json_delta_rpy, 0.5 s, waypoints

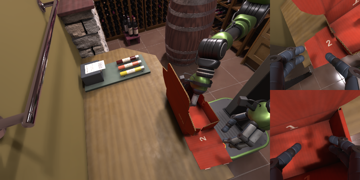R 492 -27 872, 32 -15 -94, -28 -96 5, 60, tips 0 -39 145, 12 38 146, -12 38 146. L 459 189 926, 64 4 -77, -52 -71 -47, 45, tips 0 32 145, 12 -31 147, -12 -31 147. Base. Camera 750 266 1410, -8 -61 -78, -95 28 -12

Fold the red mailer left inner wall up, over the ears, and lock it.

{"right": {"position": {"x": -1.2, "y": -0.4, "z": -42.1}, "rotation": {"roll": 0.1, "pitch": -0.1, "yaw": 0.1}, "thumb": {"thumb_x": 0.0, "thumb_y": -0.5, "thumb_z": -0.1}, "index": {"index_x": 0.0, "index_y": -0.3, "index_z": 0.0}, "middle": {"middle_x": 0.0, "middle_y": -0.3, "middle_z": -0.1}}, "left": {"position": {"x": -21.5, "y": 60.9, "z": -73.1}, "rotation": {"roll": 11.5, "pitch": -4.5, "yaw": -9.0}, "thumb": {"thumb_x": 0.0, "thumb_y": 0.3, "thumb_z": 0.0}, "index": {"index_x": 0.0, "index_y": -0.4, "index_z": 0.2}, "middle": {"middle_x": 0.0, "middle_y": -0.2, "middle_z": -0.5}}, "base": {"forward": 0.3, "left": -0.8, "turn_left": 0.0}}
